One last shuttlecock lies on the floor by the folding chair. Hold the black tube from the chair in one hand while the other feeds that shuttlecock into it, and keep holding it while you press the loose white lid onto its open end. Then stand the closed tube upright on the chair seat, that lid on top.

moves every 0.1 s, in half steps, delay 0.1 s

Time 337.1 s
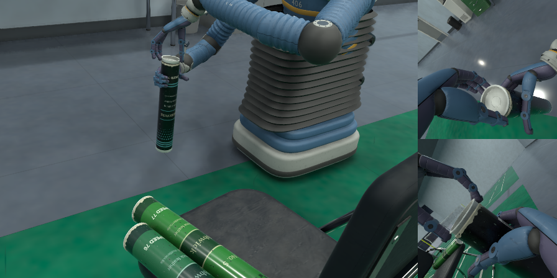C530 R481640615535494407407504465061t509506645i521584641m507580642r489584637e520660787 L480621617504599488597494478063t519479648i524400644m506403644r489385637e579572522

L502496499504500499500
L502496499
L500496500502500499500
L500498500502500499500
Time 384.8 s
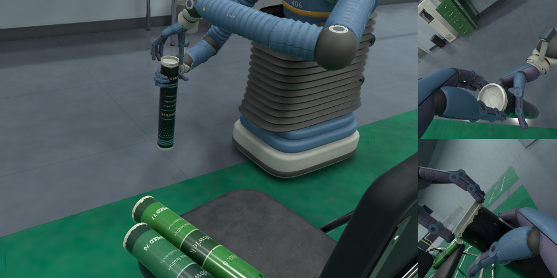C530 R481640615535494407407504465057t509508645i521584641m507578642r489581637e520660787 L481623615509599506590495456066t520471648i522390642m506390642r489377636e588573518

hold
L500496500502500499500
hold
hold
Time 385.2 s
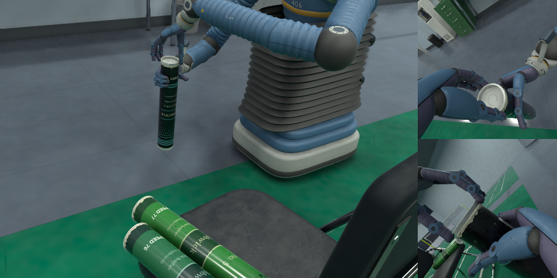C530 R481640615535494407407504465057t509508645i521584641m507578642r489581637e520660787 L481623614511599508589494455066t520471648i522390642m506390642r489377636e588574518

hold
Lt498514500i500494498m500496500
hold
Lt498514500i501494498m500496500
Lt498514499i501498500m500497500
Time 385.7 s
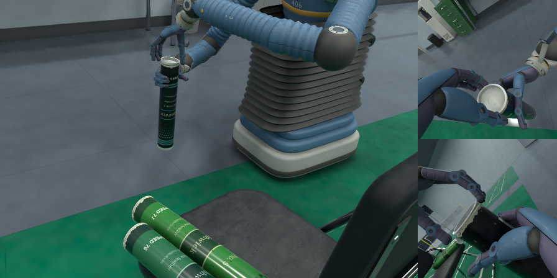C530 R481640615535494407407504465057t509508645i521584641m507578642r489581637e520660787 L481623614511599509589494455080t518481648i522385640m506387642r489377636e588574518

Lt498513499m500497500
Lt499510499
Lt500504499m500498500
Lt500504499
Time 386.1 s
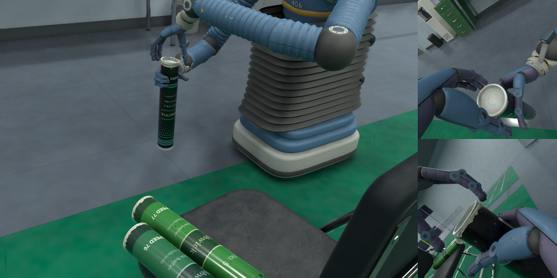C530 R481640615535494407407504465057t509508645i521584641m507578642r489581637e520660787 L481623614511599509589494455098t516497647i523383640m506384642r489377636e588574518

Lt500501500
Lt500498500
Lt500498500
Lt500498500
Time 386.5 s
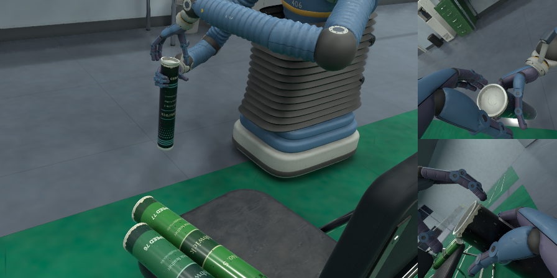C530 R481640615535494407407504465057t509508645i521584641m507578642r489581637e520660787 L481623614511599509589494455100t516498647i523383640m506382642r489377636e588574518

Lt500498500
L503496503500494500500
L504496505501484502500
L505494506500474503500t500498500
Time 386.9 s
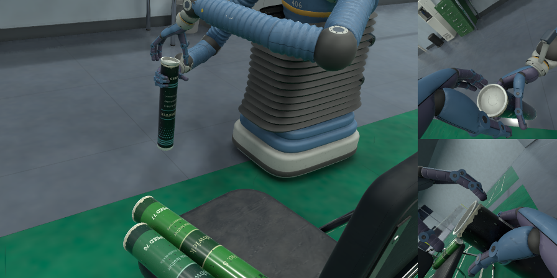C530 R481640615535494407407504465057t509508645i521584641m507578642r489581637e520660787 L481622614511599509590494457097t516495647i523383640m506382642r489377636e588574518

L505492506498464501500
L505492509498458501500t500498501
L506494510497456503500e488504508
L503494510497454503500e482504510
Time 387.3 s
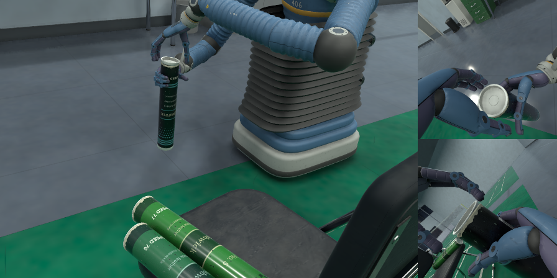C530 R481640615535494407407504465057t509508645i521584641m507578642r489581637e520660787 L482622616507599511598495481095t516493647i523383640m506382642r489377636e588575518

L503492510498454501500t500504499
L503496513498456501500t499506499
L502496511497456503500t500503499
L499494511497456503500t500498500e463510521
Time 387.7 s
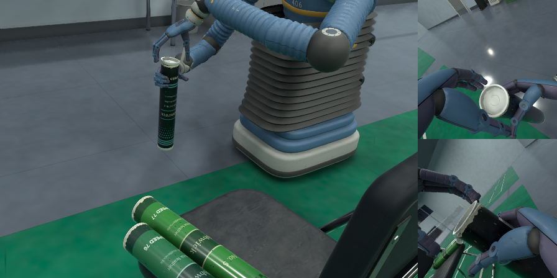C530 R481641615535494407407504465057t509508645i521584641m507578642r489581637e520660787 L482621618502599512599496515098t516496647i523383640m506382642r489377636e584576521

L500496513498456501500t500498500e460508524
L499498511497458500500t500498500
L498498510497460500500
L499498508498466501500
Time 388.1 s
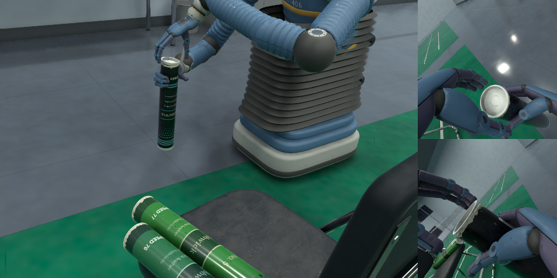C530 R481640615535494407407504465057t509508645i521584641m507578642r489581637e520660787 L481621620497599511589498546097t516495647i523383640m506382642r489377636e576578525

L501500507498474501500t500498501
L500500506497478500500
L498498504497480500500e477504517
L500498506498482501500t500504499
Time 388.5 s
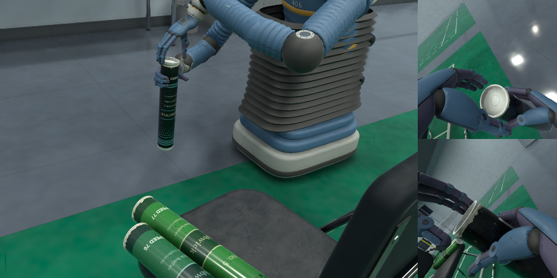C530 R481640615535494407407504465057t509508645i521584641m507578642r489581637e520660787 L481622621495599509577498564095t516493648i523383640m506382642r489377636e570581530

L498498504498484501500t500506499
L498502504498482501500t500503499
L498500504498482501500t500498500
L498498504500484500500t500498500e482496513
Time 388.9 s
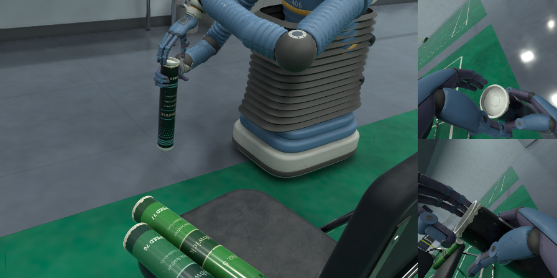C530 R481640615535494407407504465057t509508645i521584641m507578642r489581637e520660787 L480622622493599507567500574099t516497647i523383640m506382642r489377636e566582533

L500498503500484500500t500498500e482482507
L500498503498488501500e484478506
L500498503500492500500t500498500e490482503
L501496502500496500500t500498501e496488501
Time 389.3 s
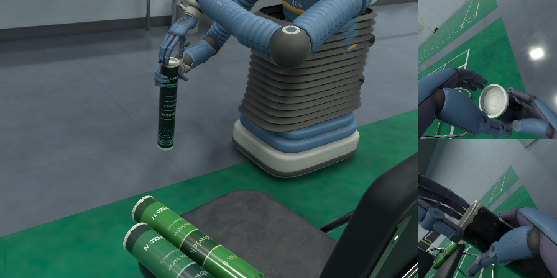C530 R481640615535494407407504465057t509508645i521584641m507578642r489581637e520660787 L479623623492599506558500581096t517494647i523383640m506382642r489377636e562579535

hold
hold
Lt500504499
L502496499t500502500i500506502m500505501
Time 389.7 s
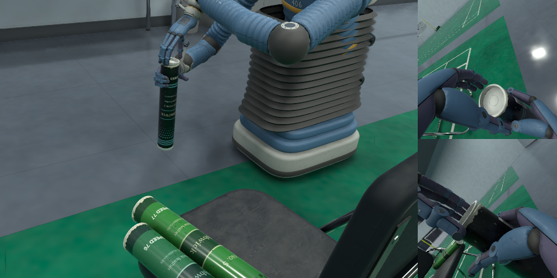C530 R481640615535494407407504465057t509508645i521584641m507578642r489581637e520660787 L479623623492599506557500582094t517492648i523383640m506382642r489377636e562577535

Lt500498500
Lt500498500i500505501m500505500
Li500503500
Lt500498500m500502499
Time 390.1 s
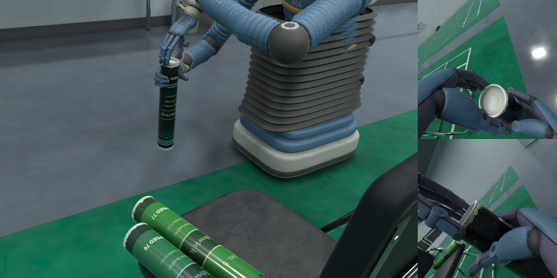C530 R481640615535494407407504465057t509508645i521584641m507578642r489581637e520660787 L479623623492599506557500582088t517492647i523390642m506388643r489377636e562577535

Lt500498500m500502499
Lm500502500
Lt500498500
hold
hold
Lt501498501
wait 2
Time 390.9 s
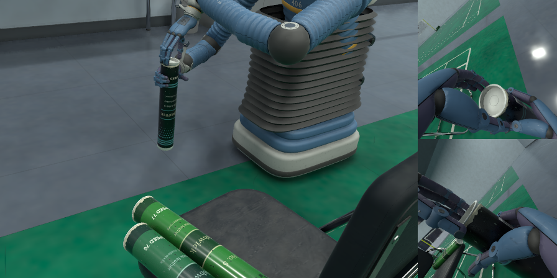C530 R481640615535494407407504465057t509508645i521584641m507578642r489581637e520660787 L479623623492599506557500582083t517489648i523391642m506391642r489377636e562577535

Lt500498500
hold
Lt500498500
hold
Lt500498500
hold
Lt500498500
Rt501520501r500497500
Lt500498500
hold
